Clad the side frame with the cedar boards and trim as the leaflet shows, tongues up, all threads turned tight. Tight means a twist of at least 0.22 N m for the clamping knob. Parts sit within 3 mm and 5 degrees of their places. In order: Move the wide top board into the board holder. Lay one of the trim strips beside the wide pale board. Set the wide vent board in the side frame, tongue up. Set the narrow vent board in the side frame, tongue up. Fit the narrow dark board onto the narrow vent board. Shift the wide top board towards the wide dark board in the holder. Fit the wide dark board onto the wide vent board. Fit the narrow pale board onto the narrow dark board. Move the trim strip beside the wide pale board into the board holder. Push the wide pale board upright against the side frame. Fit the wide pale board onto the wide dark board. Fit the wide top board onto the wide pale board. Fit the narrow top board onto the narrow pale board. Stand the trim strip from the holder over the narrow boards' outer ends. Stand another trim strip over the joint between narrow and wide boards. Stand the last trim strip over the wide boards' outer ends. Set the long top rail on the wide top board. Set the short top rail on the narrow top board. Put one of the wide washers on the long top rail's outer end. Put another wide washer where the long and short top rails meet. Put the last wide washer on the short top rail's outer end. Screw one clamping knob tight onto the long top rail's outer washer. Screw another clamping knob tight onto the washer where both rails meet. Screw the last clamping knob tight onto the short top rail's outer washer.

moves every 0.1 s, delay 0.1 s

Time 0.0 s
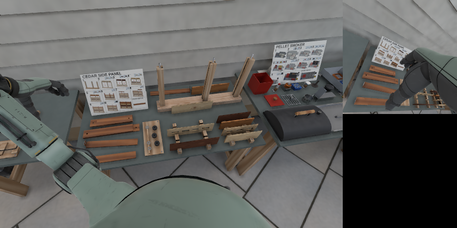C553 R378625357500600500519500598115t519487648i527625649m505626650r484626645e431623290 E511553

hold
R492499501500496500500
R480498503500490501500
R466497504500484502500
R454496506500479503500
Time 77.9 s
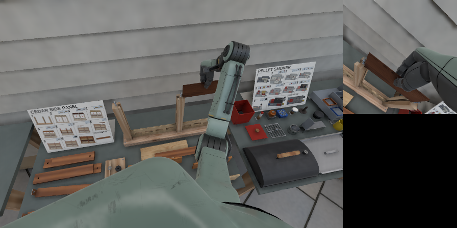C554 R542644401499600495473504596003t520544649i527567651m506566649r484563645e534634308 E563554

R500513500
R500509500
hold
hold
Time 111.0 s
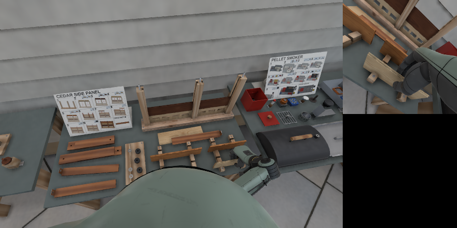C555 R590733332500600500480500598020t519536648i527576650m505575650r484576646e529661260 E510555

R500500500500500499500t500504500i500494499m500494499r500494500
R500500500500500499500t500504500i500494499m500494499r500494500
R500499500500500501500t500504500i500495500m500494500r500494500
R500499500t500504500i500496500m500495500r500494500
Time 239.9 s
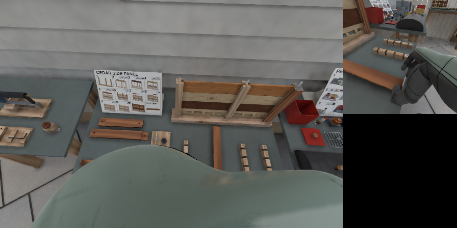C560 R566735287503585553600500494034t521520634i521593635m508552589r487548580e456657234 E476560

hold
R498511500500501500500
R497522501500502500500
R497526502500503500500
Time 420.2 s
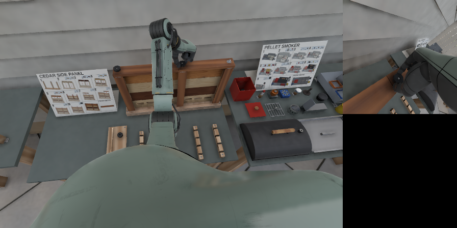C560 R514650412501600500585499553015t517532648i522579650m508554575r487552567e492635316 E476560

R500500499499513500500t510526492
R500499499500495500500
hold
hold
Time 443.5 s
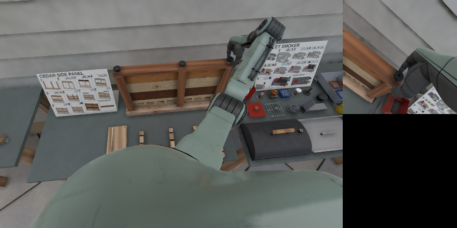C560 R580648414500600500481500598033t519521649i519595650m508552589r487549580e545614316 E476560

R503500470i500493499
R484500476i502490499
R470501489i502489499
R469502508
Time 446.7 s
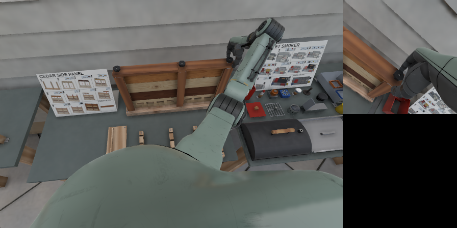C560 R577649415499600500481500598033t519521649i519594651m508552589r487549580e542615317 E476560

Ri501496499
Ri501496499
R500499500
Ri500496500
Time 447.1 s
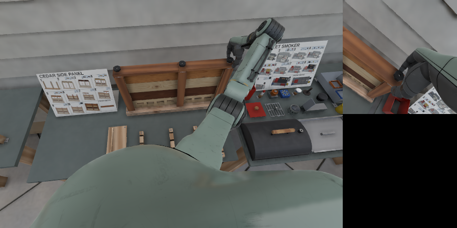C560 R577649415500600500481500598032t519521649i520592650m508552589r487549580e542615317 E476560

hold
Ri500496500
hold
R506500496
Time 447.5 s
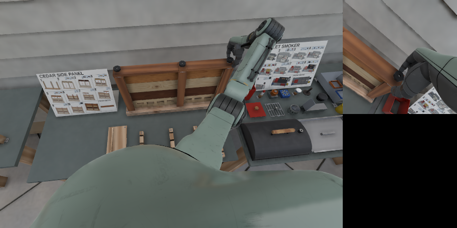C560 R577649415500600500481500598032t519521649i519592650m508552589r487549580e542615317 E476560

R518500491i500496500
R520500482
R511501473i500492499
R494501472i502490499
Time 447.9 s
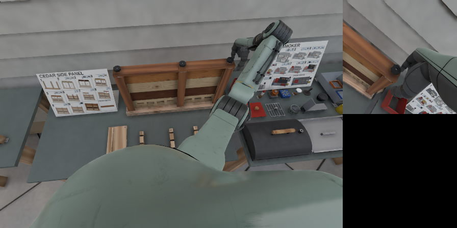C560 R583649409500600500482500598034t519521649i518595650m508552589r487549580e544618313 E476560

R475500481i502489499
R468500498
R474502517
R491502526i499504501
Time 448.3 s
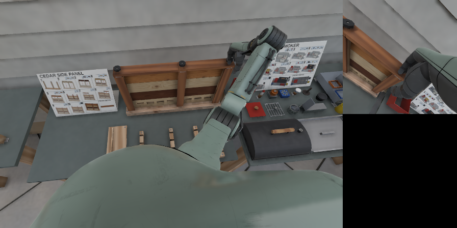C560 R574649408500600500481500598027t519521649i521583649m508552589r487549580e541624313 E476560

R510501527i499507501
R517500521500496500500i498510501
R513501515501489500500i497508500
R504501510501484500500
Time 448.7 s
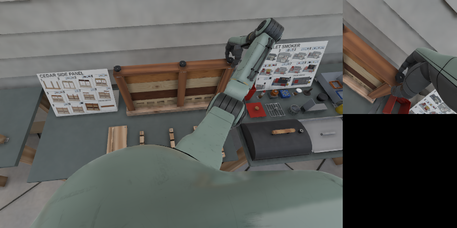C560 R576650417499600499473500596031t519521649i520592650m508552589r487549580e543611319 E476560

R499500505501482500500i499500500
R498499502501482500500i500498500
R499499500500487500500
R500499500500494500500
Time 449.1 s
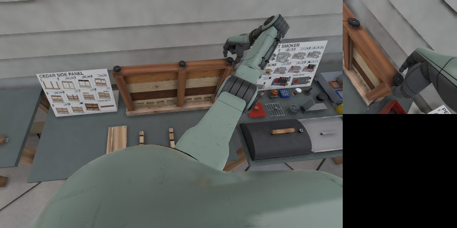C560 R576650418499600500451500587032t519521649i519592650m508552589r487549580e547600323 E476560

hold
hold
hold
hold
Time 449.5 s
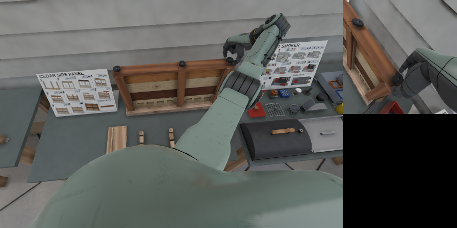C560 R576650418499600500449500586032t519521649i519592650m508552589r487549580e548597324 E476560

hold
R500500499
hold
hold
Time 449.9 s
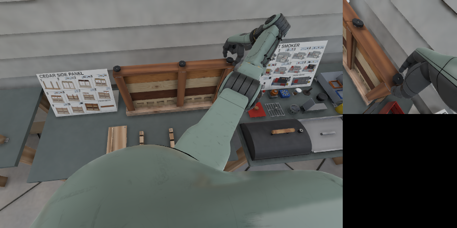C560 R576650418499600500449500586032t519521649i519592650m508552589r487549580e548597324 E476560

hold
R500500500500501500500t500504500i500496500
R500500500500502500500t500505500i500495500
R500500499500502500500t500505500i500495500
R500499499500502500500t500505500i500495500
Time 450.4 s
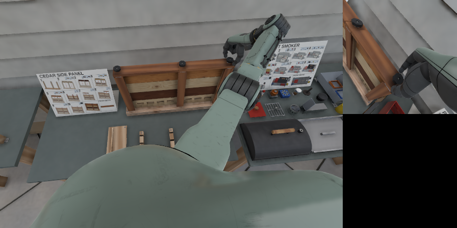C560 R576650418499600500451500587026t520525649i519588650m508552589r487549580e548599323 E476560

R500499500500502500500t500505500i501495500
R500500500500502500500t500505500i501495500
R499500500500502500500t500505500i501495500
R499500500500502500500t500500499i500495500
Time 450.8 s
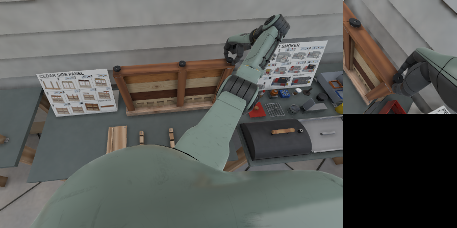C560 R576650418499600500453500588019t520530649i521583650m508552589r487549580e547601323 E476560

R499500500500503500500t500505499i500495499
Rt501515496i501487496m500500497r500500497
R500500500500502500500t503525493i503479493m501500496r500500496
R500500500500504500500t503526492i503477493
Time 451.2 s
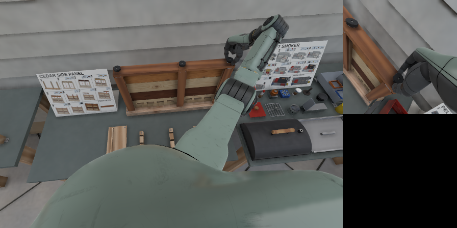C560 R576650418499600500456500590017t519531649i520581650m508552588r487549579e547602322 E476560

R500499500500512499500m500500496r500500497
R500499500500520499500i504477493m500500496r500500497
R500499500500523500500m500500496r500500497
R500499500500527500500m500500496r500500497
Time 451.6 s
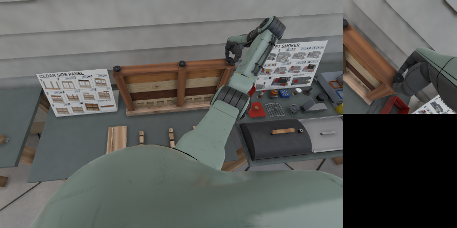C560 R576650418500600500472500596015t518532648i520580649m508552583r487549574e543610320 E476560

R500500500500532500500t505525493m500500496r500501497
R500500500500536500500
R500499500500537499500t506525493m500501497r500501497
R499500500500537499500
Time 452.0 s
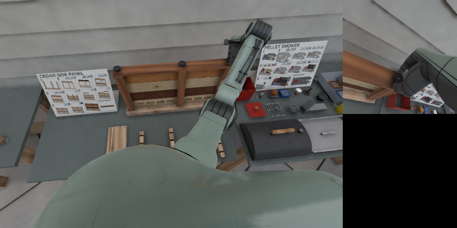C560 R576650418499600500526500597015t517532648i521580650m508552578r487550571e533623317 E476560

R499500500499537499500
R500500500499536500500m500501499r499501498
R500500500499536500500
R499500499499537499500
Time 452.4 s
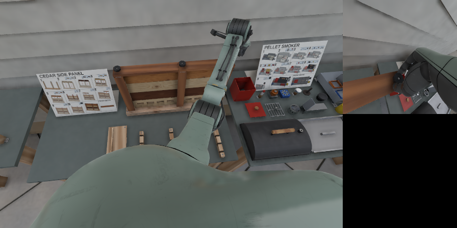C560 R576650418499600501568500573015t518532648i521580650m508554576r487550568e527624319 E476560

R499500499499537499500
R499500500499537500500
R499500500499533500500
R499500499499526499500t506525493r500501500
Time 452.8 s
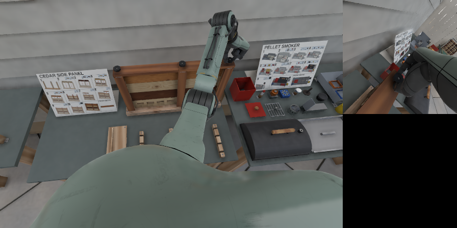C560 R576650418500600501598500519015t518533648i521580650m508554576r486551567e521613329 E476560

R499499499499522500500
R500500500500520500500
R499500500500514500500
hold
